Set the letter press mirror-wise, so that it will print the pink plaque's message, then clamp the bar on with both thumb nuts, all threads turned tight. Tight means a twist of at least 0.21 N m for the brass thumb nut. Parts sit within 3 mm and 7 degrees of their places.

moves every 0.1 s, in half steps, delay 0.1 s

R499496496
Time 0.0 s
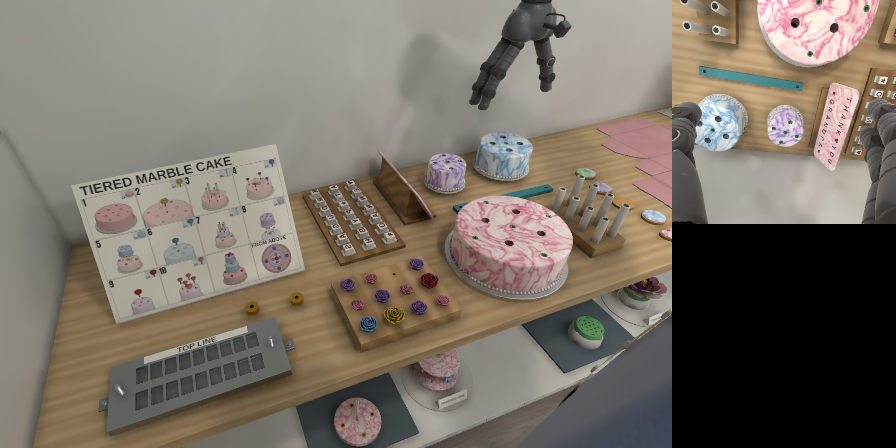C540 R594592473500600500408500461152t500408677i515590678m485590678e688482419

R499492496
R499482496e501490504
R499466496e499472504
R497452497e499460503
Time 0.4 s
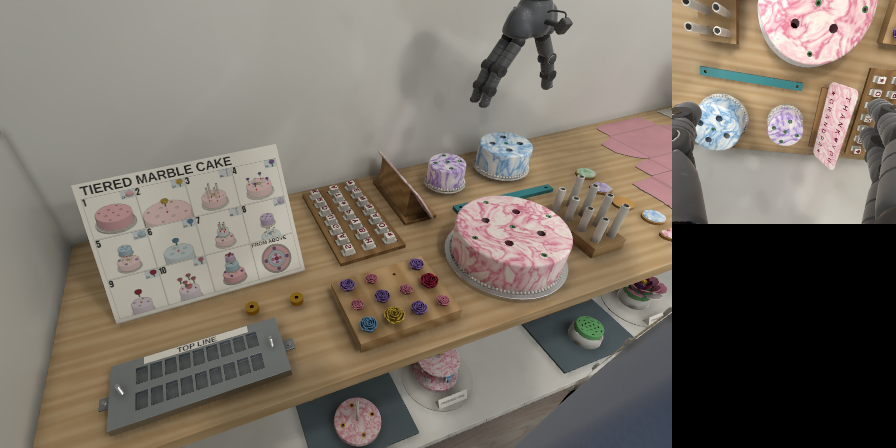C540 R594590473500600500408500461152t500408677i515590678m485590678e688481419

R499444496e500458500
R499444496e501460502
R499452496e501462504
R499456498e499462504
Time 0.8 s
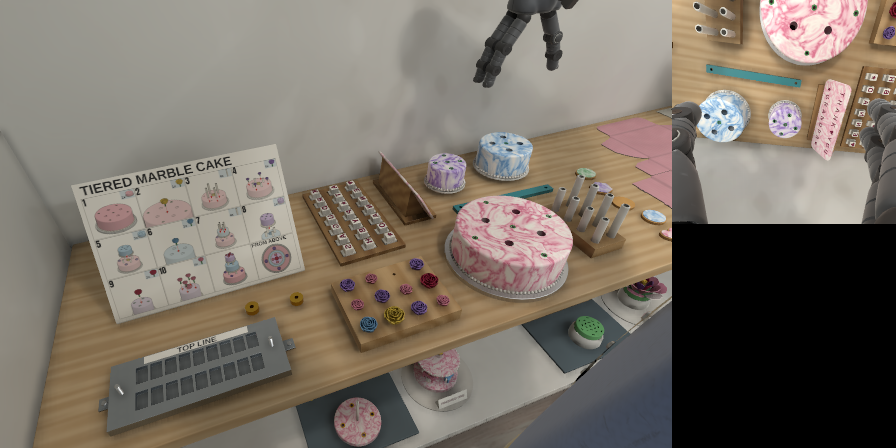C540 R594579473500600500408500461152t500408677i515590678m485590678e688471419

R499454498e499462503
R499456496e499464503
R499460496e499466504
R499458496e499464504
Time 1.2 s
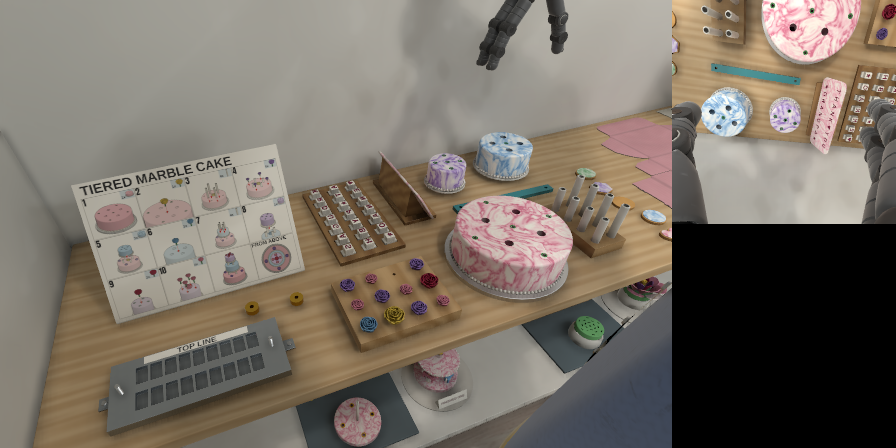C540 R594570473500600500408500461152t500408677i515590678m485590678e688463419

R497462497e500466506
R499474496e500474506
R499488496
hold
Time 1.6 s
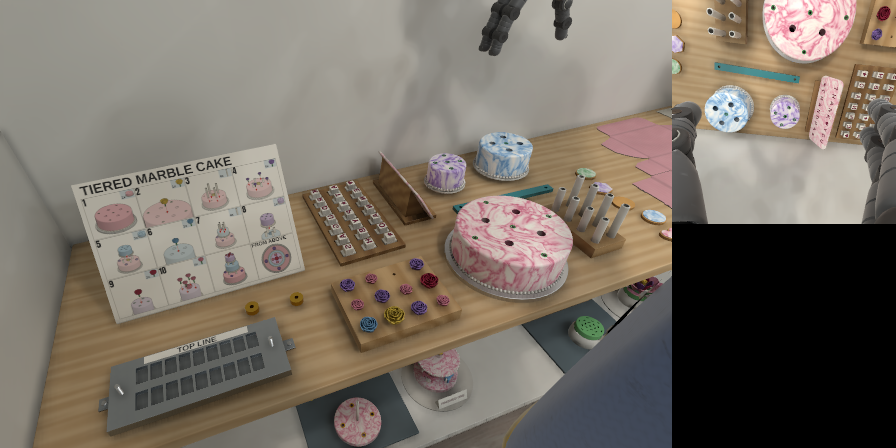C540 R594564473500600500408500461152t500408677i515590678m485590678e688455419

hold
hold
hold
B500500502
B500500509
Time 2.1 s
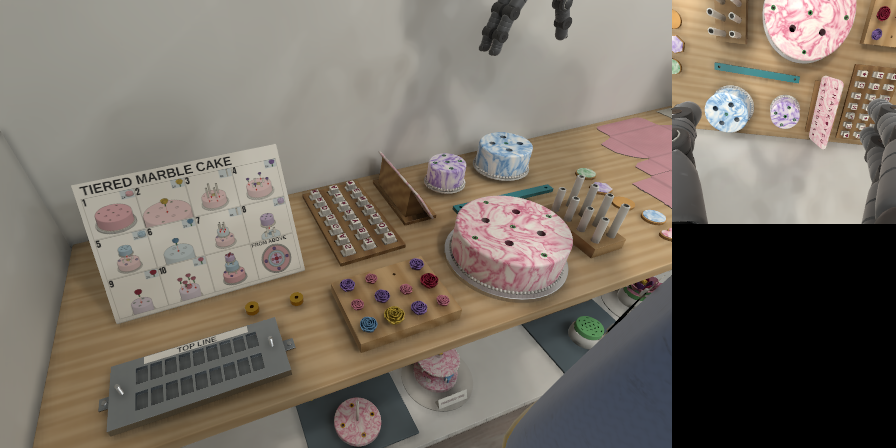C540 R594564473500600500408500461152t500408677i515590678m485590678e688454419

B500500522
B500500536
B500500549
B500500560
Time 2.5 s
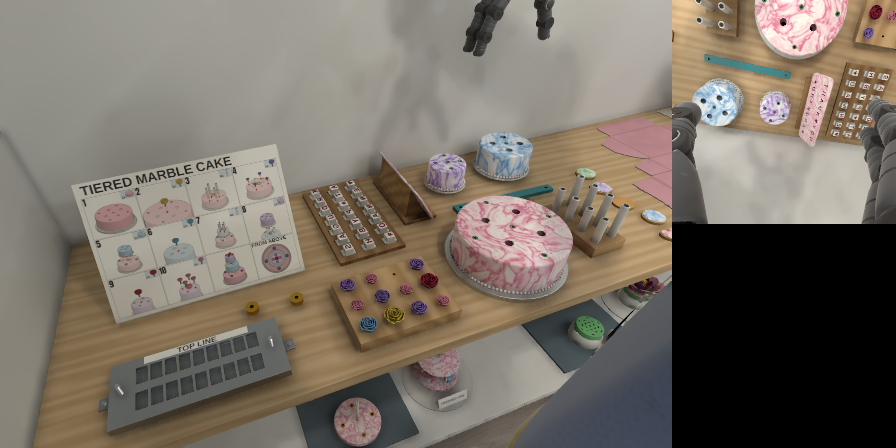C540 R582564473500600500411500455152t500408677i515590678m485590678e678454425

B500500568
B500500573
B500500575
B500500576
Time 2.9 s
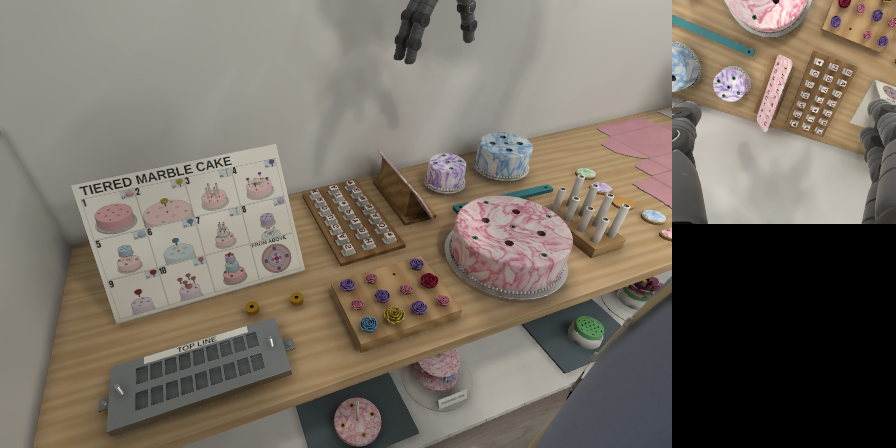C540 R543564468500600500421500439152t500408677i515590678m485590678e647454439

B500500572
B500500566
B500500555
B500500545
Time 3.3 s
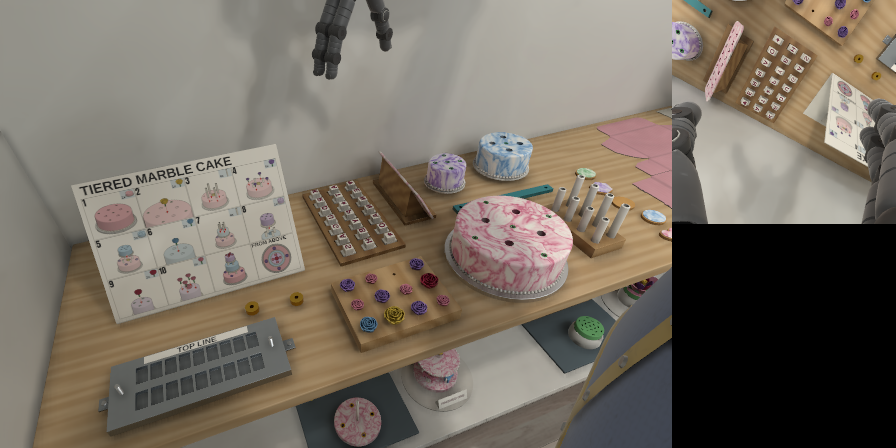C540 R503564454500600500435500424152t500408677i515590678m485590678e611454448

B500500532
B500500518
hold
hold
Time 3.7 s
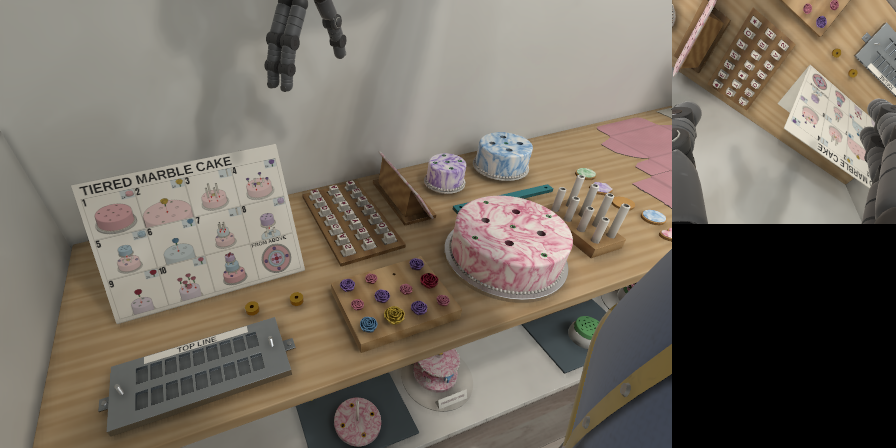C540 R486564444500600500443500418152t500408677i515590678m485590678e594454449

hold
hold
hold
R501510502500502500500t500508500i500492500m500492500
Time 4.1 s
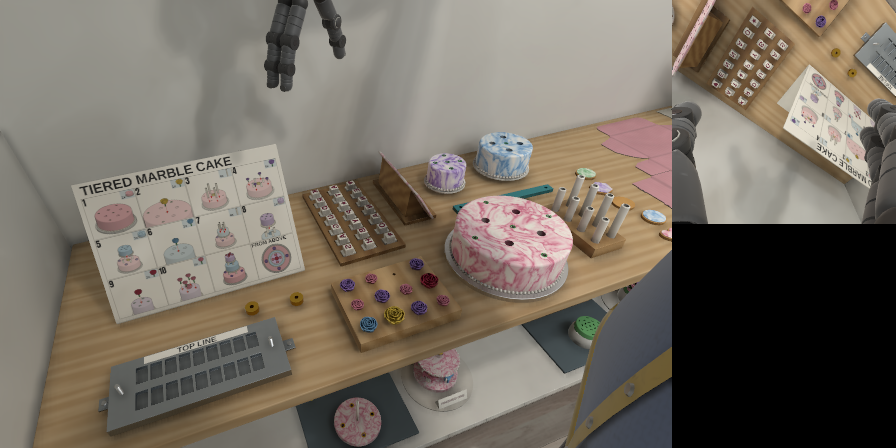C540 R486564444500600500444500417152t500408677i515590678m485590678e593454449

R506526511500506500500t500512500i500488500m500488500
R509544520500510500500t500511500i500489500m500489500
R507558529500512500500t500509499i500490499m500490499
R510578537500516500500t500507500i500489500m500489500e495546525
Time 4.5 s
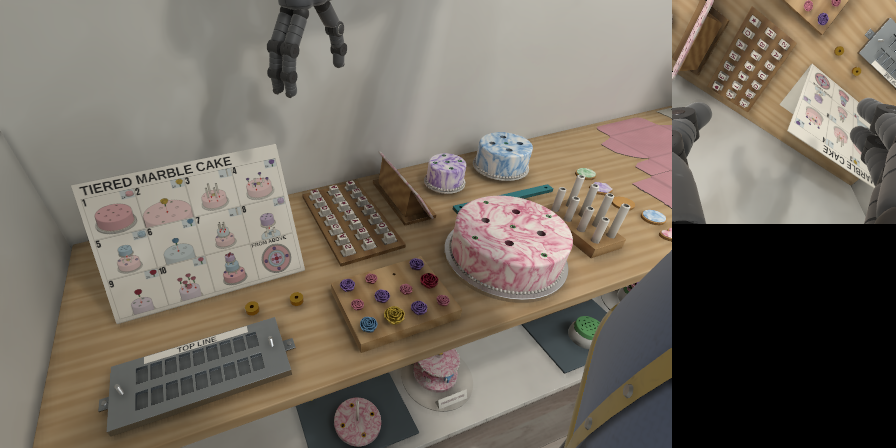C540 R487569447500600500440500420137t500419677i515579679m485579679e594458451

R510592543503518501500t500506500i500489500m500489500e496552527
R512600544503520501500t500506500i500488500m500488500e497560530
R514604548501520502500t500507500i500489500m500489500e497566530
R514606550501522502500t500507500i500489500m500489500e497566528
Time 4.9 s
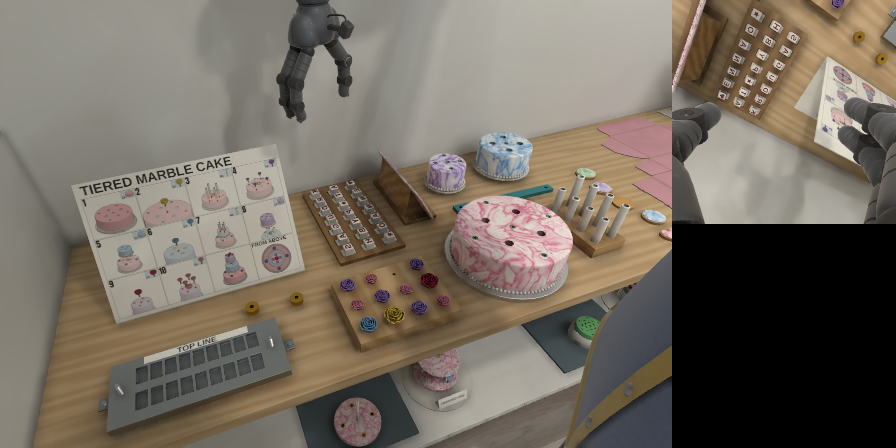C540 R489588456501600500431500428115t500428677i515565678m485565678e593468456

R512608551501522502500t500508500i500488500m500488500e494568527
R512606551503522501500t500509500i500488500m500488500e492570526
R513608553503522501500t500509500i500488500m500488500e488570523
R512606551501520502500t500509500i500488500m500488500e488568521
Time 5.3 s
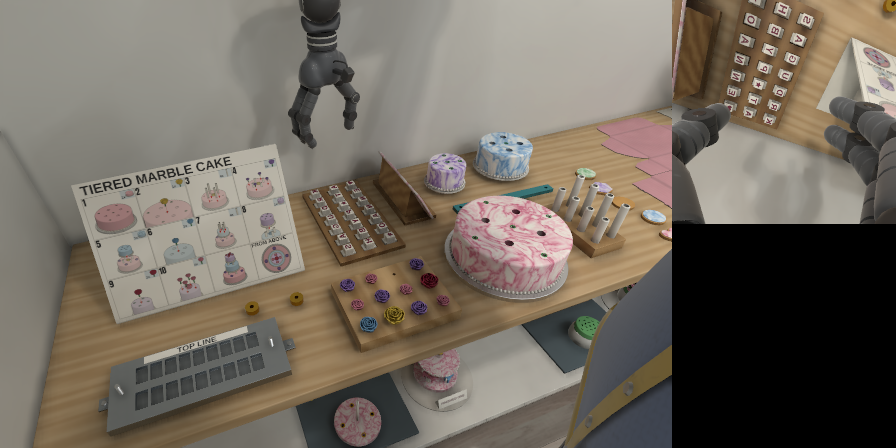C540 R491612468501600500420500440090t500438677i515551678m485551678e591481462

R514606550501520502500t500509500i500488500m500488500e487568519
R514606550503522501500t500509500i500488500m500488500e485572518
R512600549503520501500t500511500i500488500m500488500
R510588543503514501500t500512500i500488500m500488500e495582516
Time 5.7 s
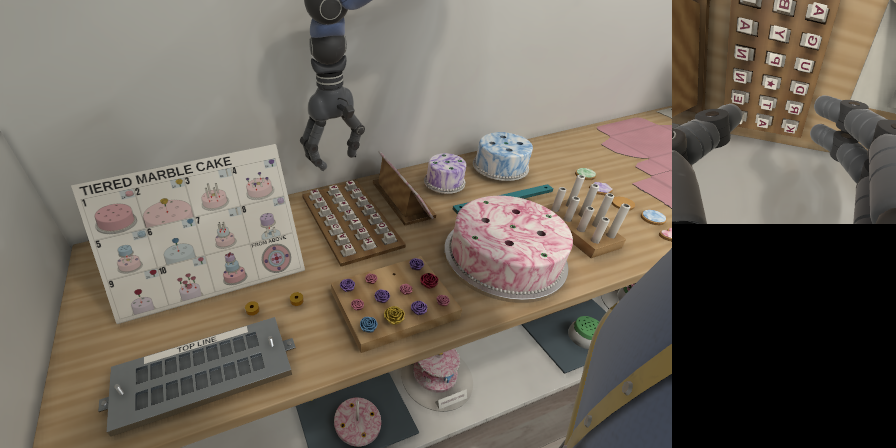C540 R494635480501600499412501453065t500449677i515536678m485536678e588494465

R510574537503508501500t500512500i500494500m500494500e506590517
R509556527t500513500i500495500m500495500e509582514
R506540519t500513500e509564510
R502520508t500503499i500496499m500496499
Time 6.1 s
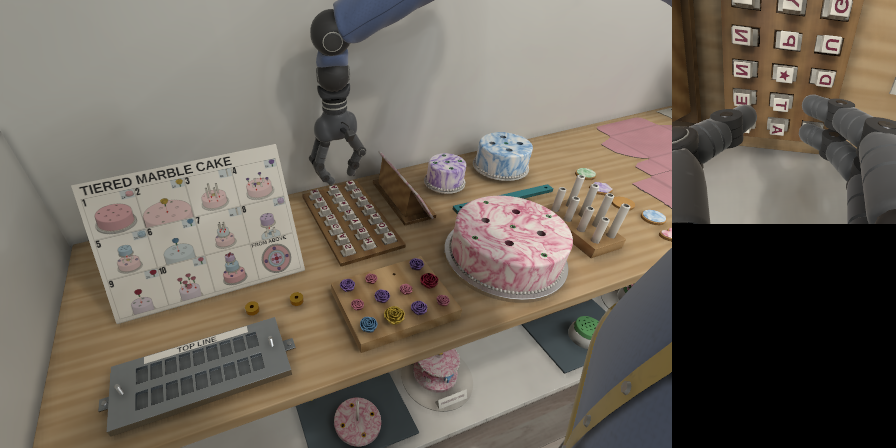C540 R496652488501600500409501460040t500464677i515526678m485526678e588511468

Rt500511496i500490497m500490497
Rt500504499i500498499m500498499
Rt500511497i500494498m500494498
Rt500499502i500505502m500505502
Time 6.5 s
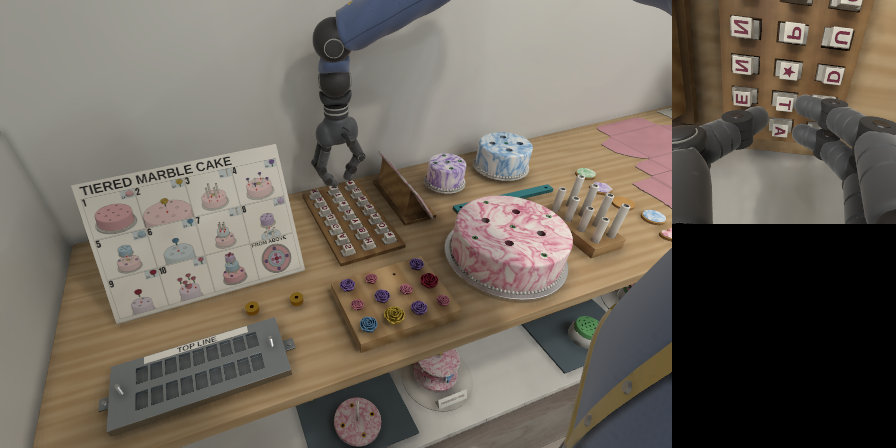C540 R496655489501600500409501460021t500475675i515519677m485519677e589514469

hold
hold
Ri500502500m500502500
R499494496
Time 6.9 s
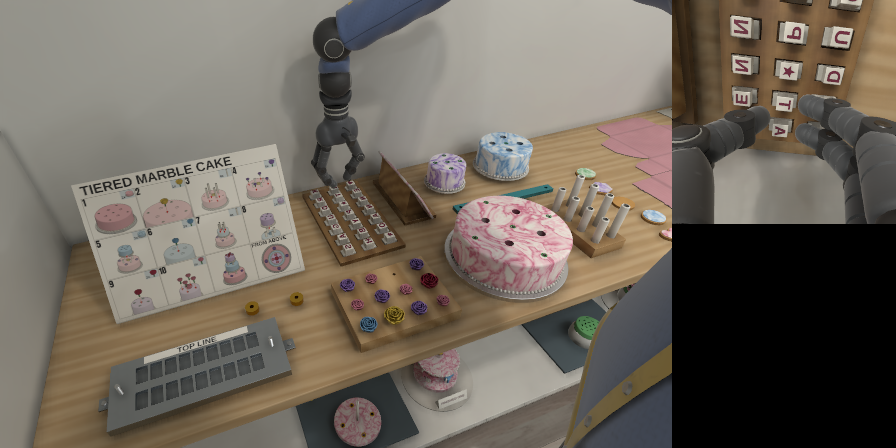C540 R496655490500600500409500460026t500475677i515523678m485523678e589514469

R498492494
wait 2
R501496496
hold
R501500497
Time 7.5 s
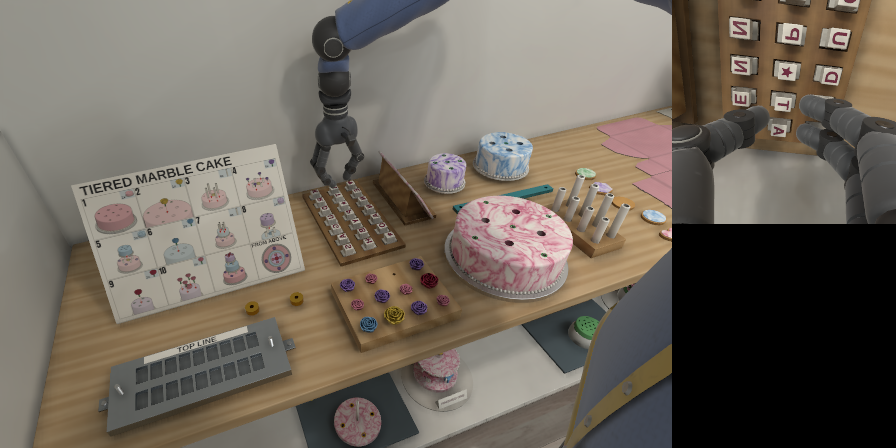C540 R496655489500600500409500460027t500474677i515524678m485524678e589514469

R500514500e499530503
R499528503500502500500e497546503
R499536504e492548502
R497534505e490532501
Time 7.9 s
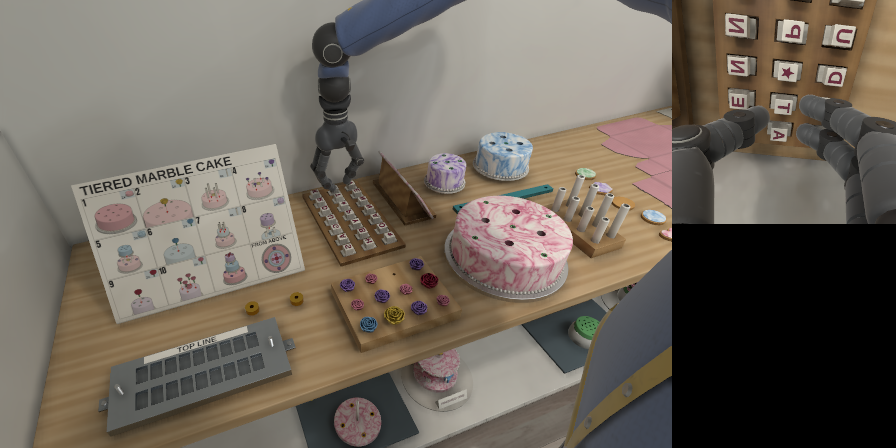C540 R495659490501600500408500460027t500474677i515524678m485524678e589519469

R501528502e485522499
R501524497
R501518496
R501518496
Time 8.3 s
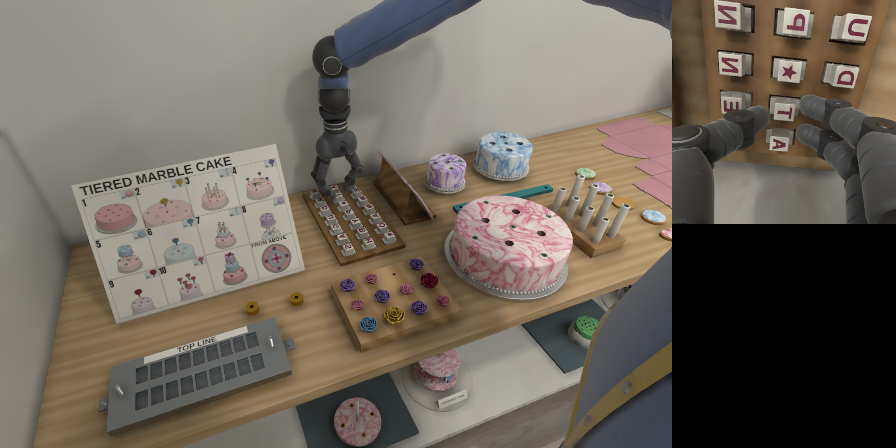C540 R495666491501600500408501460027t500474677i515524678m485524678e587523469

R499514498
R499508498
R501502496
hold
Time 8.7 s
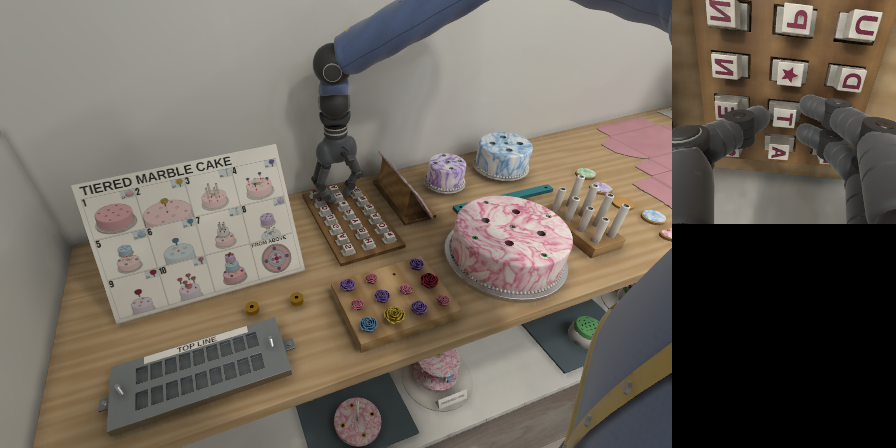C540 R495669491501600500408501460027t500474677i515524678m485524678e586526469

R501496497
hold
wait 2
R499496498t500505500i500495500m500495500
hold
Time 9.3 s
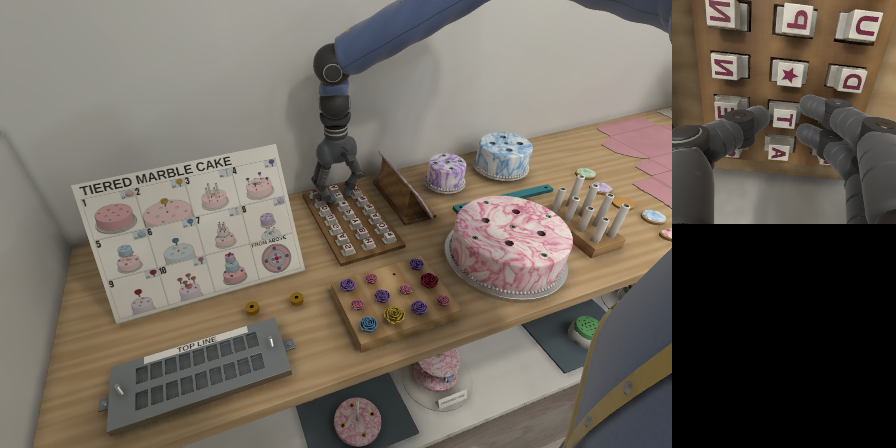C540 R495669491500600500408500460027t500475677i515524678m485524678e587526469

R499496498t500505500i500495500m500495500
Rt500505500i500495500m500495500
Rt500501500i500499500m500499500
R501494497t500504498i500498499m500498499
R501482496t500507497i500496498m500496498
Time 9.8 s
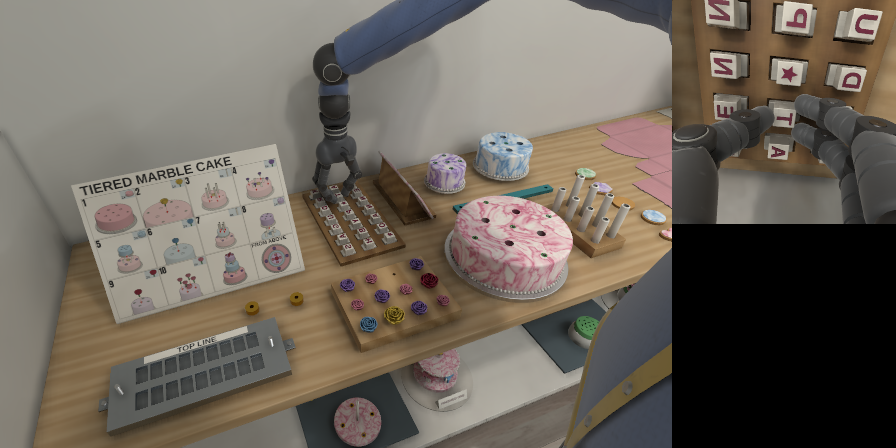C540 R495669491500600500408500460018t500479677i515519679m485519679e586526469

R501464491500498500500
R503446476500488500500i500495498m500495498
R504438461500470500500
R505444437500440500500e524482503
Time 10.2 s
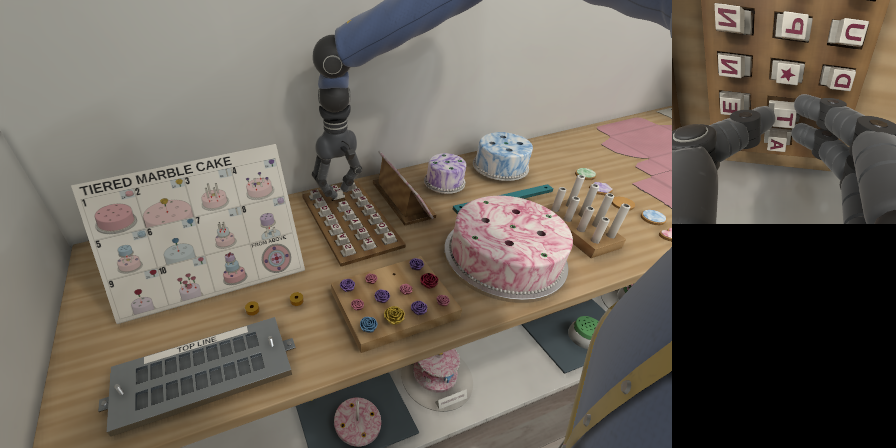C540 R495663489500600500410500457016t500480676i515519678m485519678e589522470

R508462420500414500500e513486500
R506482408500402500500e502484499
R505492404498398501500e497496499
R505496404497398499500e498510501
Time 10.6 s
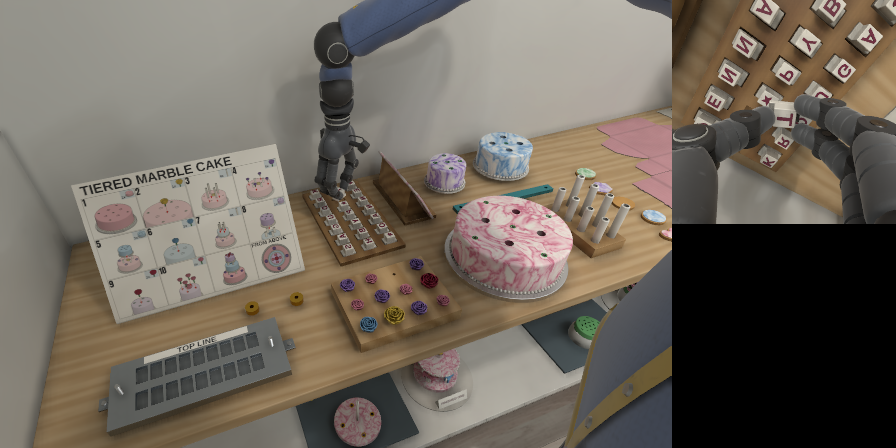C540 R496655474500600501447500415016t500480676i515519678m485519678e593517470

R506498403499396498500e489506499
R506496403500398500500e482498497
R506496401498398501500e489514499
R508498403497398499500
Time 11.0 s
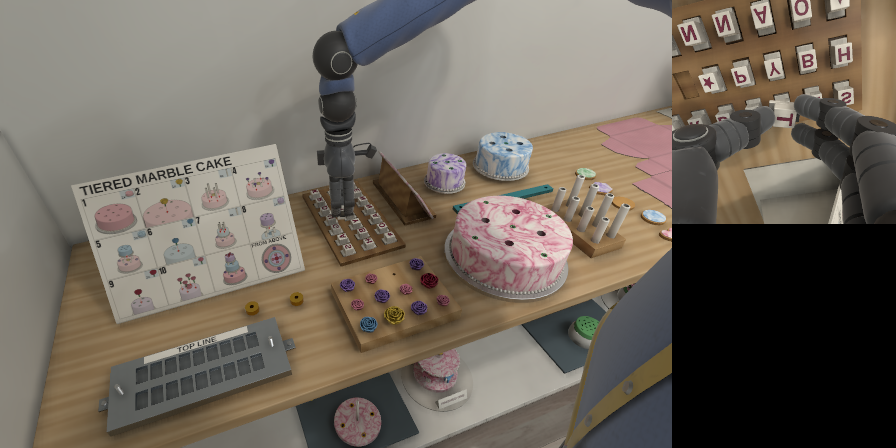C540 R497655454500600500519500402016t500480676i515519678m485519678e592517470

R507496405497400499500
R500498403499400498500
R492498404499398498500e449486491
R480498406497398499500e430480485
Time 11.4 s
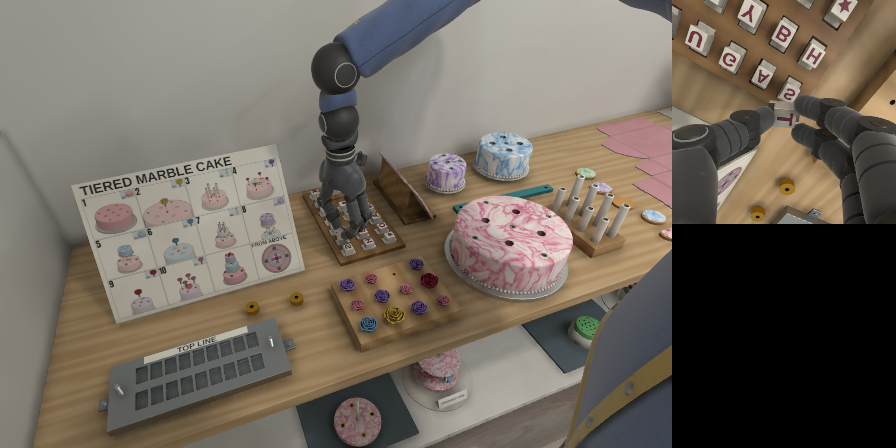C540 R498655434501600500581499441016t500480676i515519678m485519678e586517469

R468496409497398499500
R456496416500398500500
R447498422500398500500e416510475
R439496427500398500500e423518477
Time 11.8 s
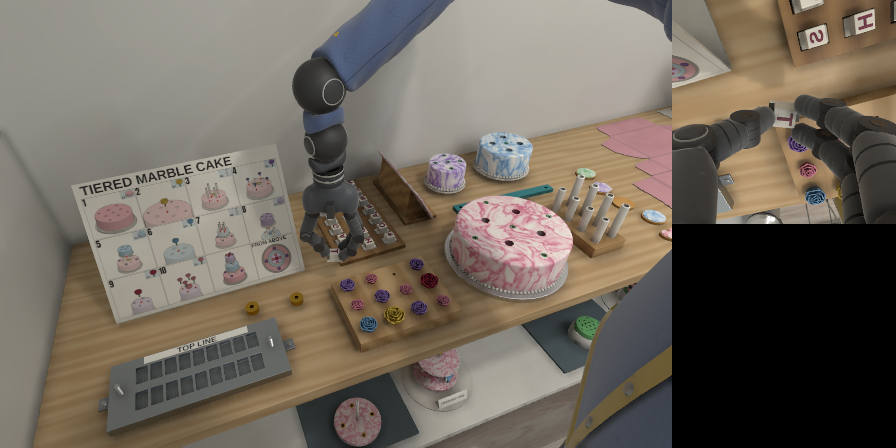C540 R492655415502600501599498512016t500480676i515519678m485519678e569513465

R438498432498400501500
R435496431498400501500
R437498430500398500500
R435496429501398502500e408480450
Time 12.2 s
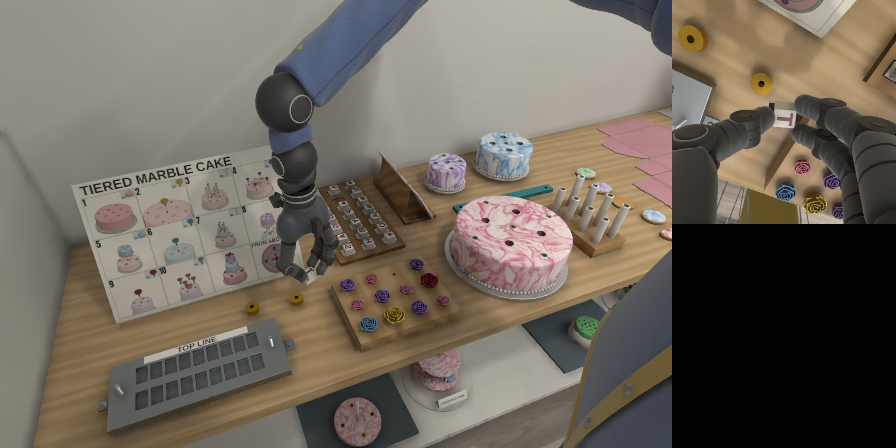C540 R478655401501600501565498576016t500480676i515519678m485519678e550515458

R437498430501400502500
R437496430501398502500
R438498432500404500500
R439502436500426500500
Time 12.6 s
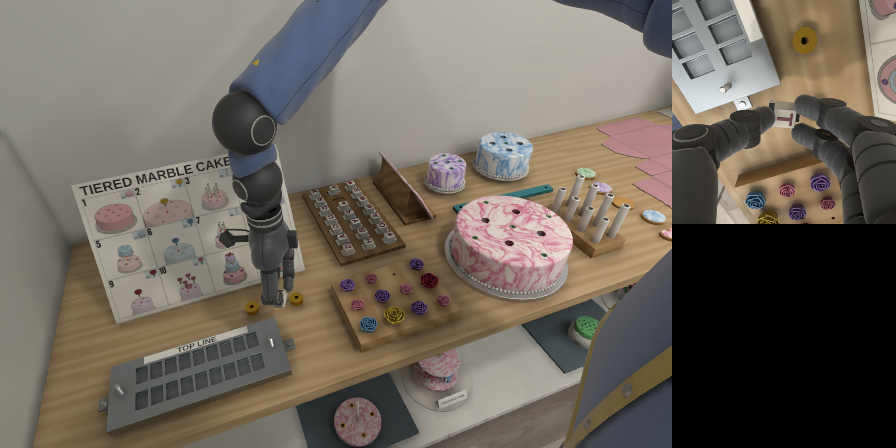C540 R464655386500600502495498600016t500480676i515519678m485519678e531510447

R446508444501454502500e438500451
R463514457501478502500
R478516471
R491512486
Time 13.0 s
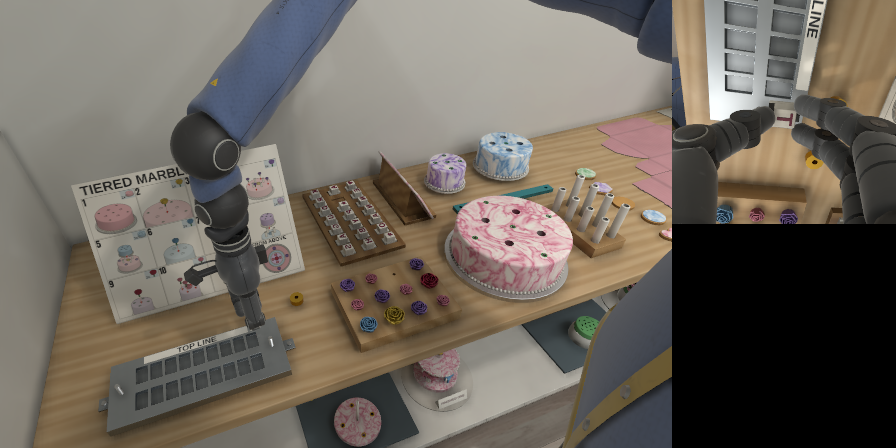C540 R453657374499600503457497590016t500480676i515519678m485519678e517509436

hold
hold
hold
hold
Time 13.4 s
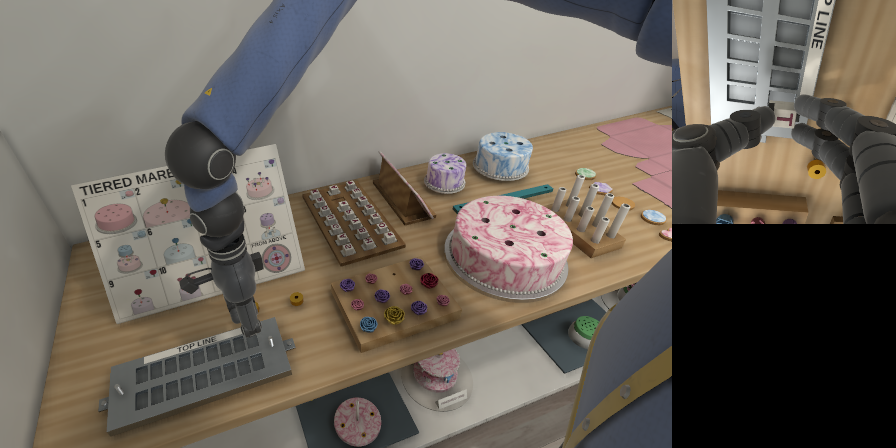C540 R452659373499600502457497590016t500480676i515519678m485519678e515511435

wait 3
R501498497
hold
hold
R501512496500502500500
R501526496499506498500
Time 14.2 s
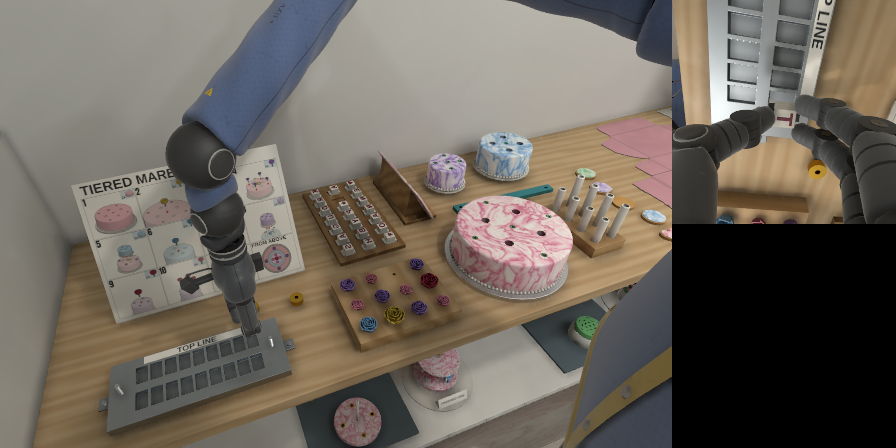C540 R452659373499600502458497591016t500480676i515519678m485519678e515511435

R503530495499506498500
R501524497500506500500
R501512497
R501502497
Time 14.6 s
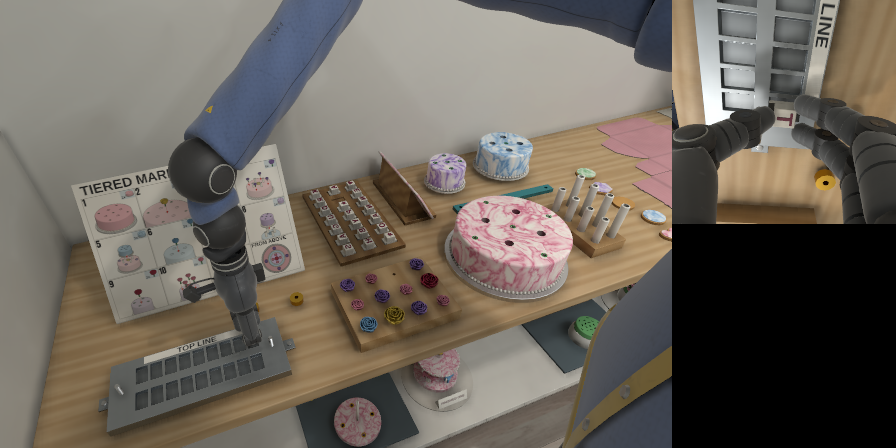C540 R452666373500600502462498592016t500480676i515519678m485519678e514516435

hold
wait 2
R499500496
R499504496
R501506497
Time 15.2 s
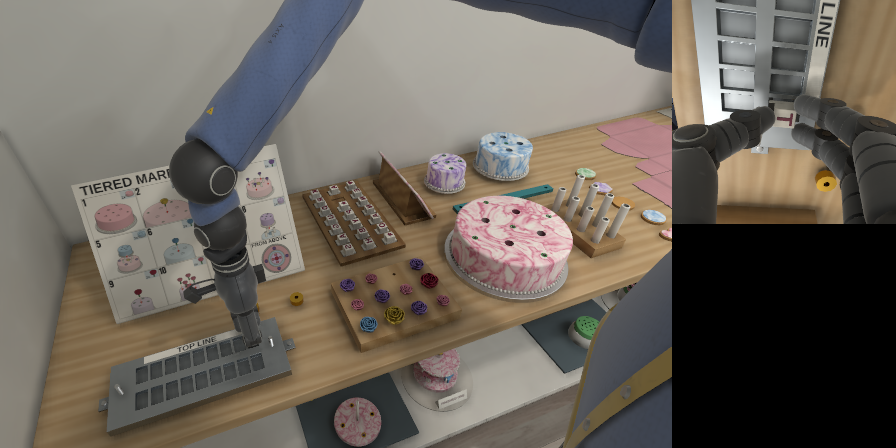C540 R452666373499600502462498592016t500480676i515519678m485519678e514516435

R501508497
R501508497
R501508497
hold
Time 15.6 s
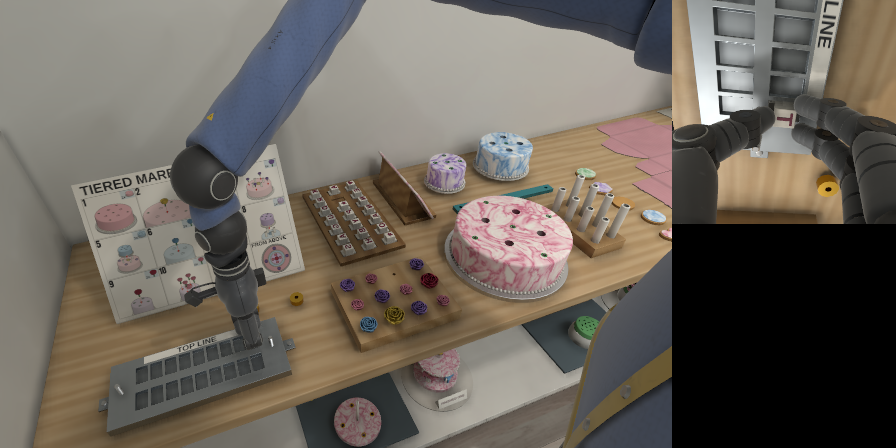C540 R452668373500600502462498592016t500480676i515519678m485519678e514518434

hold
hold
Rt500503499i500498499m500498499
Rt500499500i500499500m500499500
Rt500498500i500501500m500501500
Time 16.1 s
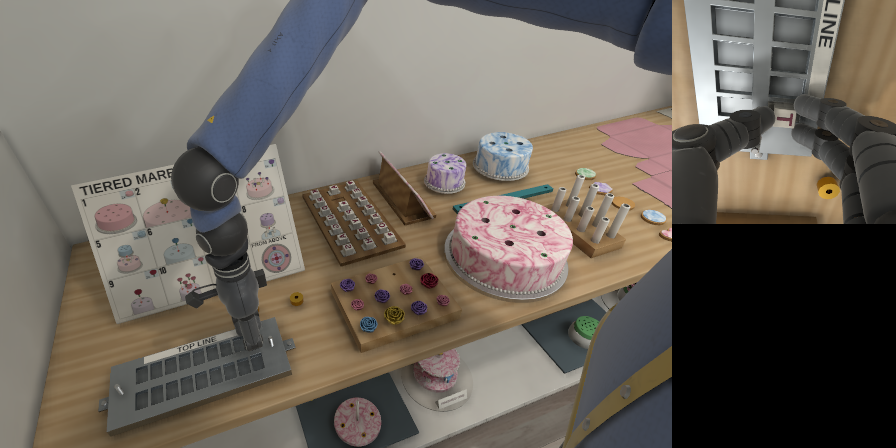C540 R452669373499600502462498592017t500480676i515519678m485519678e514519434

Rt500497500i500503500m500503500
Rt500497500i500504500m500504500
hold
Rt500498500m500502500
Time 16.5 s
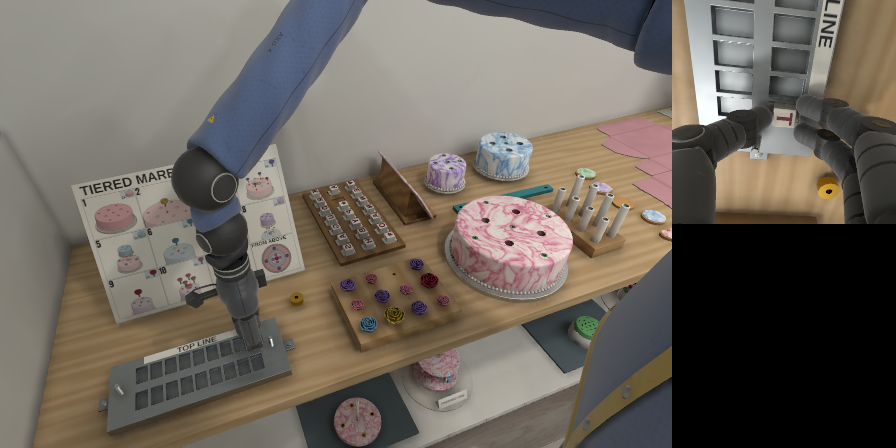C540 R452669373499600502462498592023t500476677i515521678m485521678e514519434

Ri500501500
Ri500501500m500501500
R499498496
R501490497
R502474499
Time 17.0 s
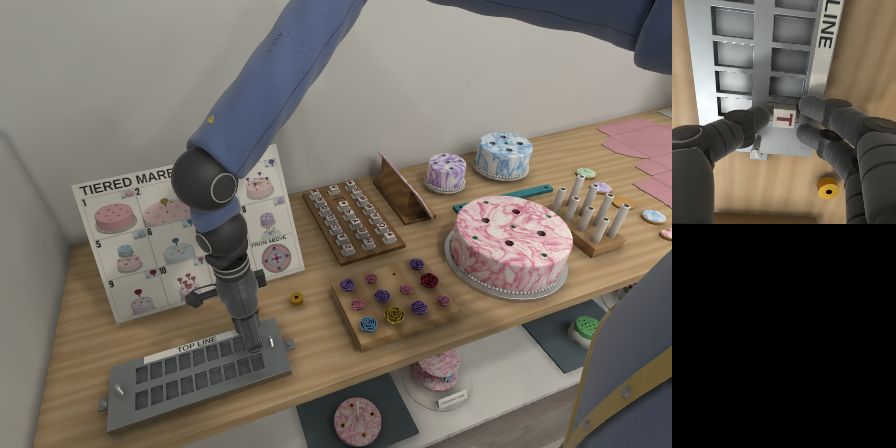C540 R452669372500600502462498592027t500475677i515524678m485524678e514519434

R508454506500508500500
R518442515499526498500
R528446527499554498500
R535460537500582500500e553494542
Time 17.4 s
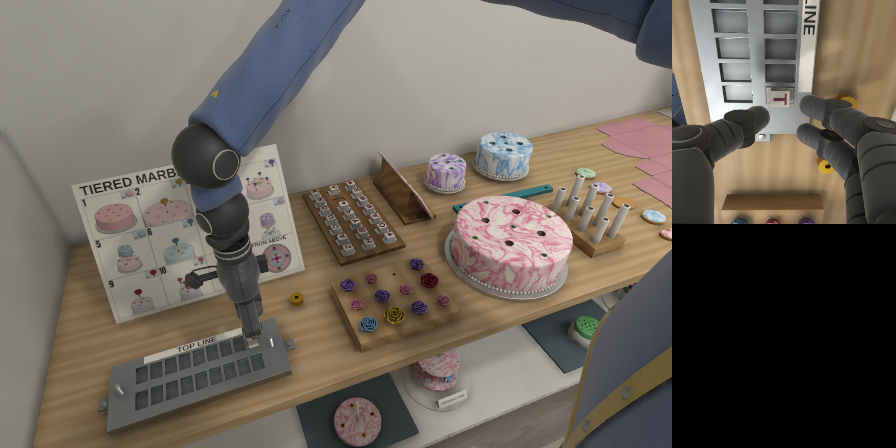C540 R455659375500600502474499597027t500475677i515524678m485524678e518514437

R541476541500598500500
R544488545499604498500
R545496547499606498500
R545498548500606500500e567524544
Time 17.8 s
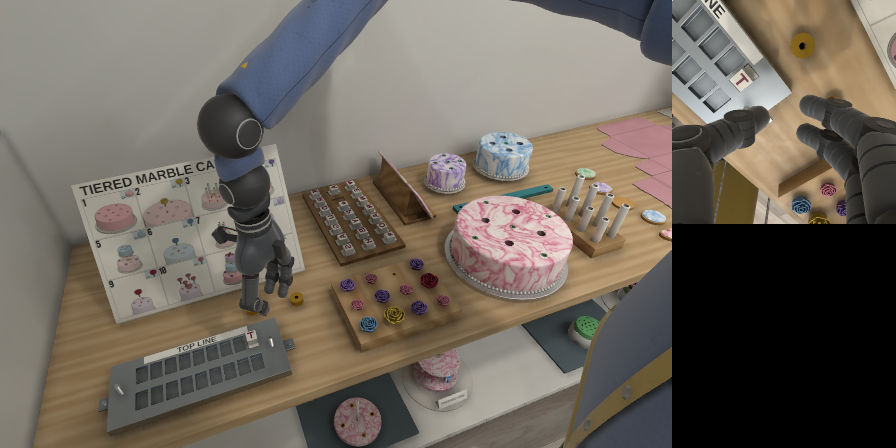C540 R463655385501600501544499590027t500475677i515524678m485524678e530515447

R547498548500608500500
R546498546502606499500
R547498548502608499500
R545496547500606500500e572520533
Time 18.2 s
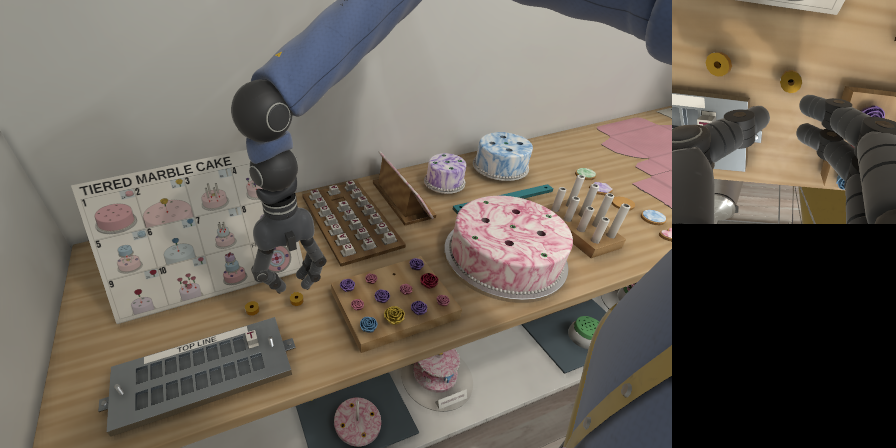C540 R473655396501600500595499532027t500475677i515524678m485524678e545520456

R547498548500608500500
R545498547500606500500
R545498547502606499500
R547498548501608497500e573516525
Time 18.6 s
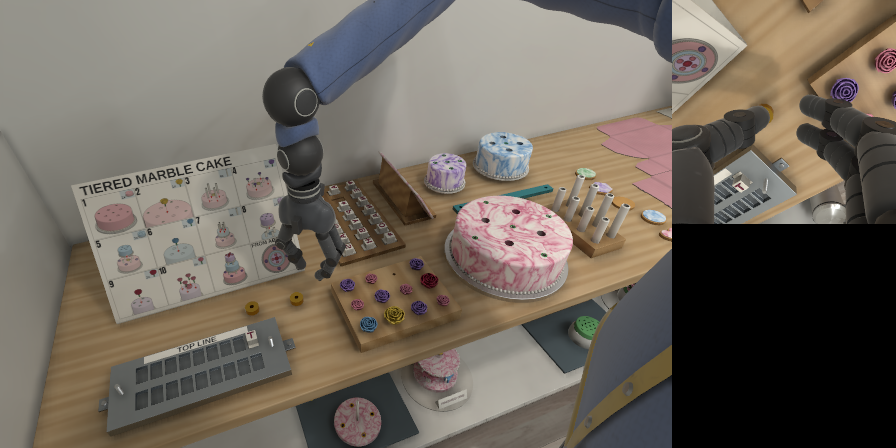C540 R483655407500600499589500455027t500475677i515524678m485524678e561524463

R545498547500606500500
R545496548500606500500
R547496548502606499500e571514517
R546498546501606497500e568508514
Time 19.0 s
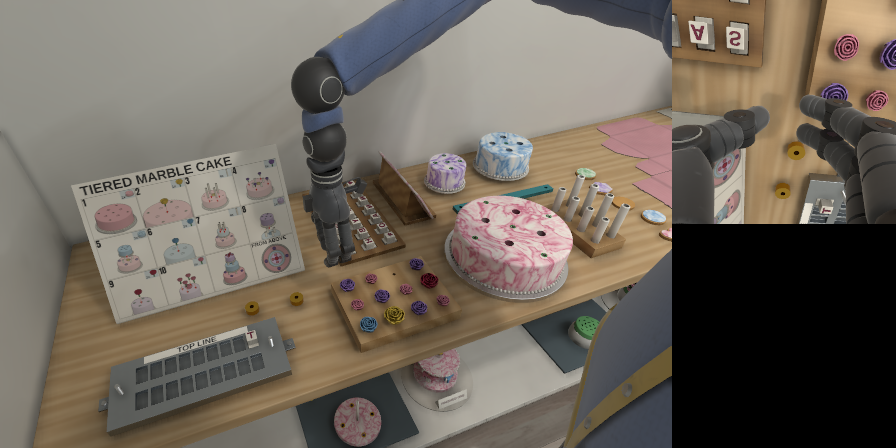C540 R493655417500600499531500405027t500475677i515524678m485524678e577528468

R545498547499606498500e569512511
R545498548500606500500e573512510
R545498547502606499500e568512507
R546500546502606499500e567514506
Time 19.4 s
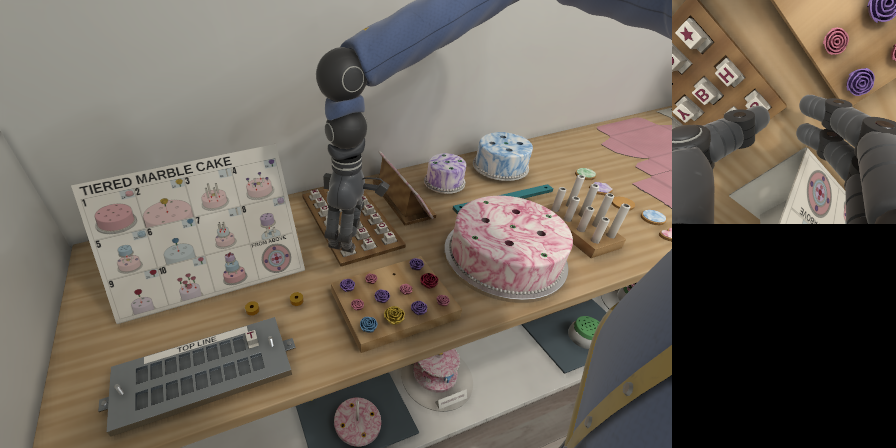C540 R502655428500600500456499410027t500475677i515524678m485524678e592529470

R545504548500596500500e566510504
R545518547500578500500
R538528538500552500500
R524536524500522500500
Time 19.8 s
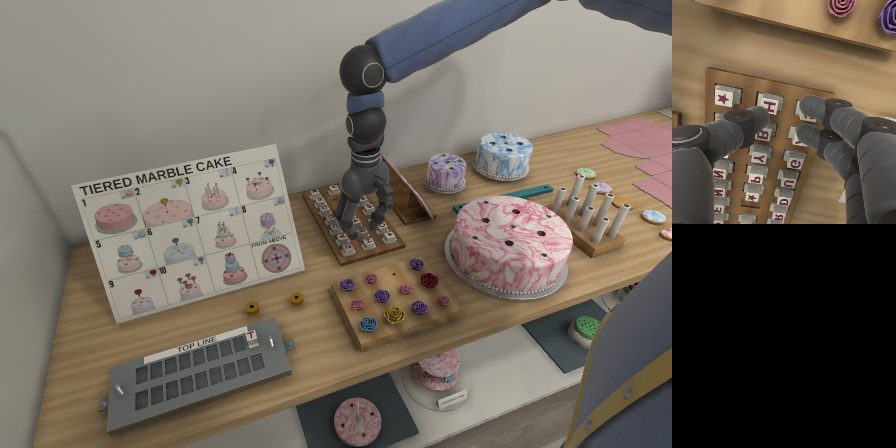C540 R512658439500600500410500456027t500475677i515524678m485524678e606532471

R512532511502506499500
R504514501502500499500
hold
hold
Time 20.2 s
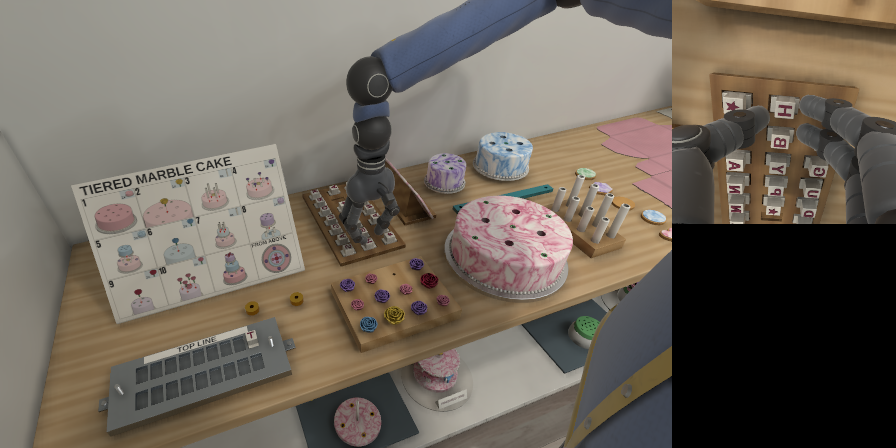C540 R514664441500600500408500460027t500475677i515524678m485524678e609535471

hold
hold
R499498498
hold
hold
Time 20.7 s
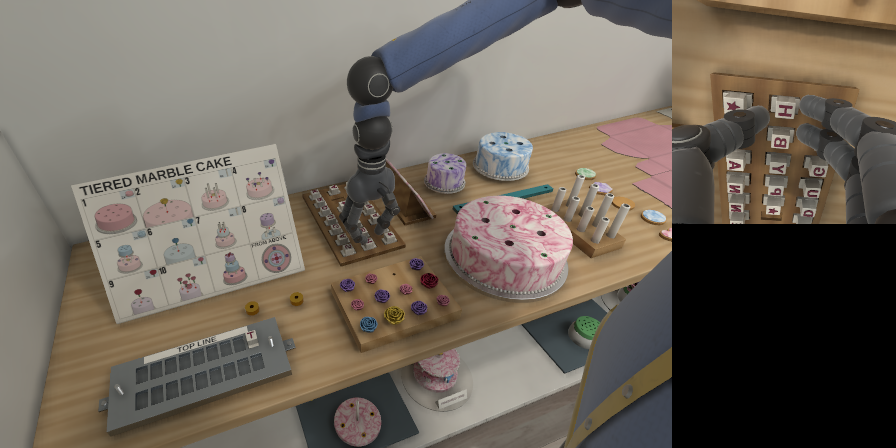C540 R514664441500600500408500460027t500475677i515524678m485524678e609535471

R499496496
hold
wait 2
R499508498
R499518498
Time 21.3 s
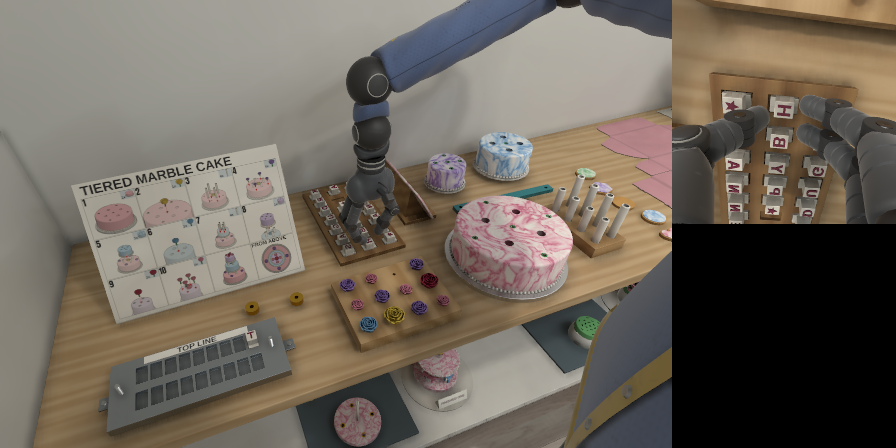C540 R514663441500600500408500460027t500475677i515524678m485524678e609535471

R499522498
R499518498
R499514498
R501508496
